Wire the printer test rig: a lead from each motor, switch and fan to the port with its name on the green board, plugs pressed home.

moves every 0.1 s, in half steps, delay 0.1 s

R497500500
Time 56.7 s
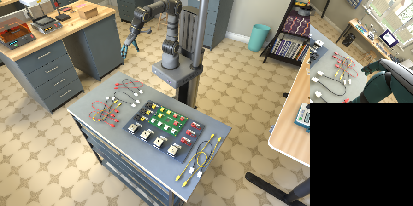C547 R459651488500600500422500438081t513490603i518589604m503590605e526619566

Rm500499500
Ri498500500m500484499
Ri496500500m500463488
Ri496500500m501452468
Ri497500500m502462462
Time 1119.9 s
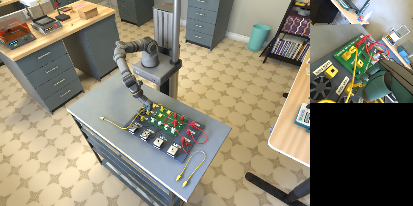C547 R480716434500600500578500438000t512531604i513548605m505538553e436664524

R497512500
R497514500
R498516501t504525488
R498516501
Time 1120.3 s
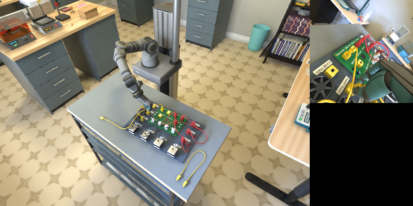C547 R480717434500600500578500438000t511531604i514548605m505538553e436665523

R498518501
R497516500
hold
hold
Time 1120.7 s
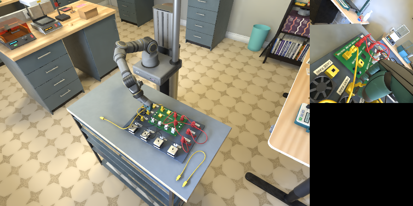C547 R480717435500600500578500438000t511531604i513549606m505538553e436665523

R496510501
R496508501
R496504501502502499500
R496504501502504499500
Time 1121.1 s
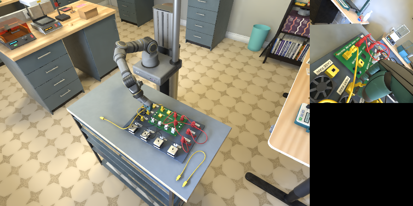C547 R480717435500600500578500438000t511531604i513549606m505538553e436665524

hold
R497504500
hold
hold
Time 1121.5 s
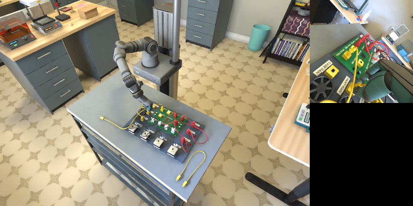C547 R480717435501600500577500437000t511531604i513549606m505538553e436664524

R497504503500504500500t504523490i505475488
R497504503500508500500t504521491i504477489
R496504501501510502500t504519493i504479491
R497506500t504518493i504480491
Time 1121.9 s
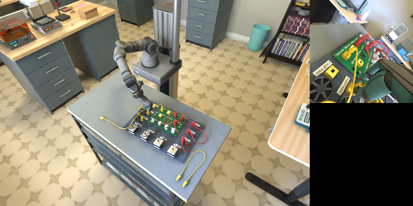C547 R480717435501600500576500435000t511531604i513549606m505538553e436664524

R497506500500504500500t503517494i503481492
R497508500500502500500t503517494
Rt503516494i503482493
R498510501i501483493
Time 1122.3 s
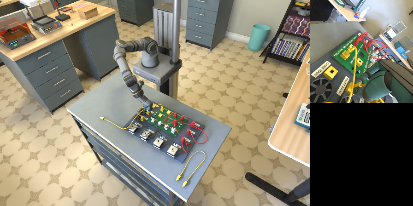C547 R480717434500600500574500433000t511531604i516548606m505538553e436663525

hold
hold
hold
R498506501t503514495i498485493
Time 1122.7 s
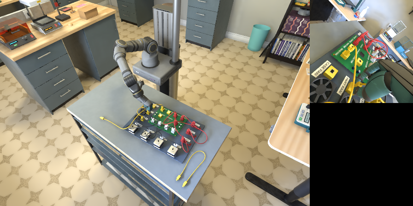C547 R480717435500600500574500433000t512531604i518548606m505538553e436663525

R498504501t502513496i497486494
R498502501500496500500
R497502500500492500500t503512496i500486495e498514494
Ri502487495e498514494
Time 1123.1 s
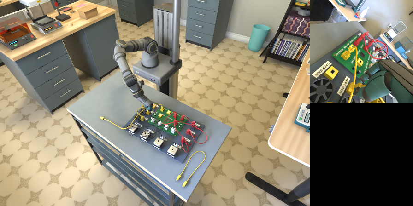C547 R480717435500600500575500434001t511530604i513548605m505538552e436663524

R497502500
Rt503512496
hold
Ri502488496
hold
R497502500500496500500t503511497i502489497
R497502500500494500500t503510497i502489496
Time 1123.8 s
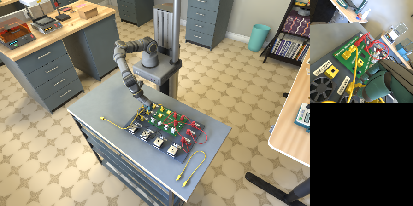C547 R480717435500600500577500436001t511530604i513549606m505538552e436664524

R497502500500494500500i502490496
hold
Rt502509498i501490497
hold
Ri501490497
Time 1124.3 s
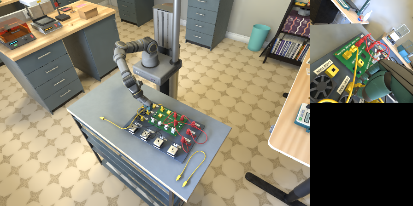C547 R480717435500600500578500438001t512530604i514549606m505538553e436665524

hold
Rt502509497
Rt502510497
R498502501500506500500t502511496i502489496
R498502501500512500500
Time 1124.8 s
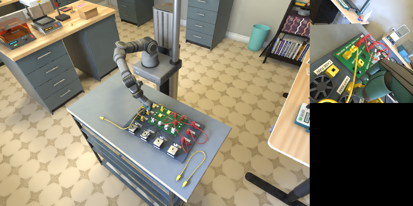C547 R480717435500600500578500438001t512529605i513549606m505538553e436665524

R500502500500516500500
R500502500500516500500
R500504500
R498504501500506500500
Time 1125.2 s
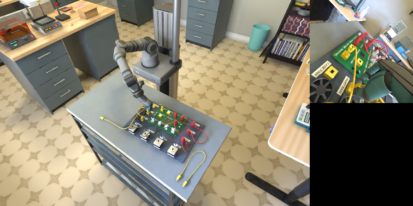C547 R480717435500600500573500432001t511529604i514548606m505538553e436663525

hold
R498506501
hold
hold
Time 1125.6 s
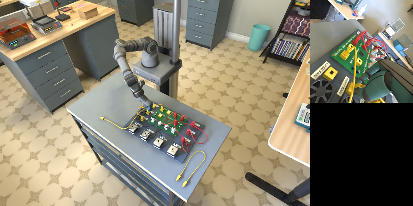C547 R480717435500600500572500430001t511529604i514548606m505538553e436662525

hold
R499506498501500502500t503514496i502487495
R499506498503500503500i502486495
R500506500504500505500
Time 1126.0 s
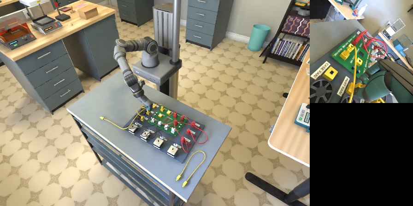C547 R480717435499600500572501430001t511529604i515548606m505538553e436662525

R500508500t503514495
hold
R499510498501500502500
hold
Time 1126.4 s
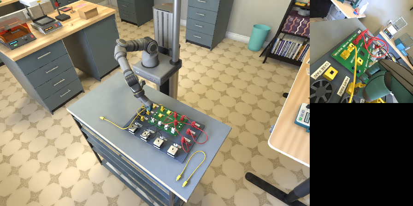C547 R480718435497600502572503430001t511530604i515548606m505538553e437661524

hold
R498510501
hold
hold
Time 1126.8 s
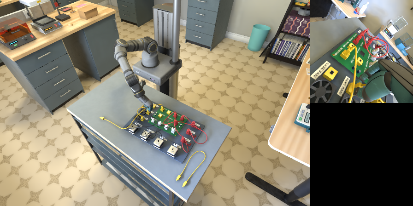C547 R480718435497600502572504430000t511530604i515548606m505538553e438661524

hold
R497508500502504499500
R497508500502508499500
R496508498500510500500
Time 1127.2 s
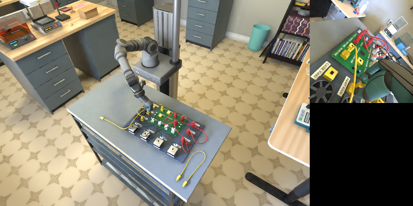C547 R480718435497600502571504429000t511530604i515548606m505538553e438661524

R496508498500512500500
R497510500500512500500
R497510500500512500500
R497510500500512500500t503513496i500487495
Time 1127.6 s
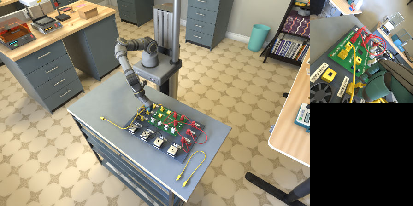C547 R480718434497600502566503425000t510530604i515548606m505538553e438659525

R497510500500512500500
R496510501502510499500
hold
R494510499503504500500
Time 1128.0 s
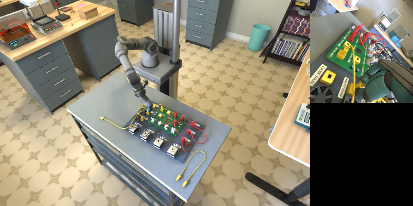C547 R480718434498600503561503421001t509530604i513548606m505538552e438657526

hold
hold
hold
R496510501499502498500t505517494i503483493
R496510501497502497500t505518493i503482492
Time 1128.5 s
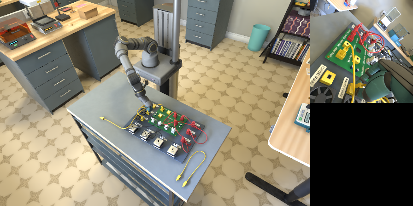C547 R480718434498600503560504420001t509530604i513548606m505538552e439657525

R496510501496500495500t505519493
Ri502482492
R497510500497500497500
hold
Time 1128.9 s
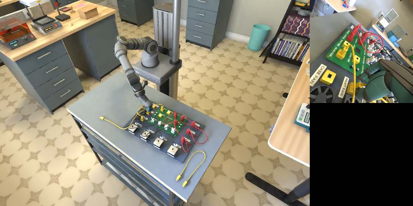C547 R480718435500600501560501420000t509530604i514547605m505538552e438657526

hold
hold
hold
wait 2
R499500498
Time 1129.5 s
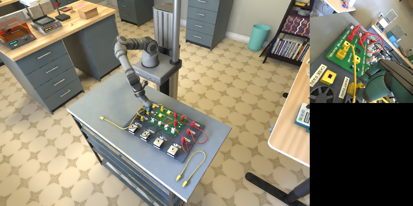C547 R480719435500600501560500420000t509529604i513547605m505538552e437657526

hold
hold
hold
R500500500
hold
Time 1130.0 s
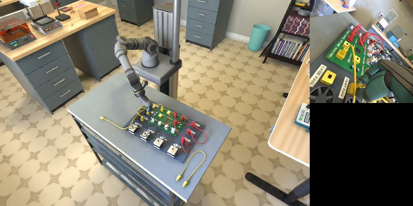C547 R480719435500600501560500420001t509529604i514547605m505538552e437657526

hold
R497500500
hold
R500500500
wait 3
Rt505518494i503484493
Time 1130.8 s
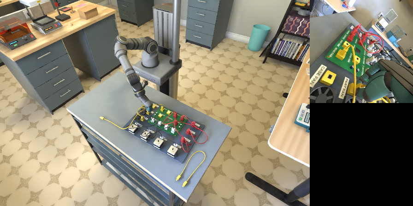C547 R480719435500600501560500420001t509529604i514547605m505538552e437657527

Rt504508497i501494497m500498503
Rt504495500i500508500m500499507
Rt504488500i499514500m500499506
Rt504487500i499515500m500500505
R498500501m500500504
